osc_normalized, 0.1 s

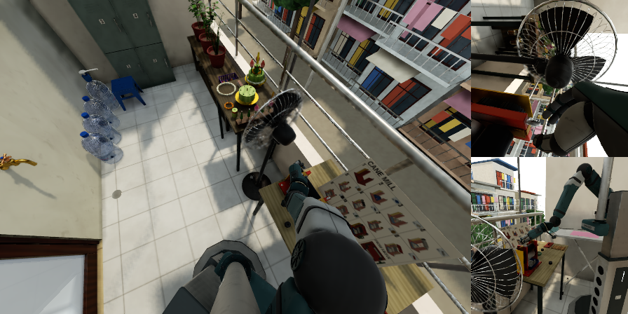R -9 651 209, 43 64 -64, -77 63 11, 29, tips 15 25 124, 21 68 126, 5 69 125. Base. Head 125 61. Camera -98 227 895, -28 40 -87, 82 57 0

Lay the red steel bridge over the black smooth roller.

[0.023, -0.014, 0.023, -0.001, 0.001, -0.012, 0.35, -0.002, -0.014, 0.000, 0.000, 0.011, 0.000, 0.000, 0.006, 0.000, 0.000, 0.000, 0.000, 0.000, 0.000]
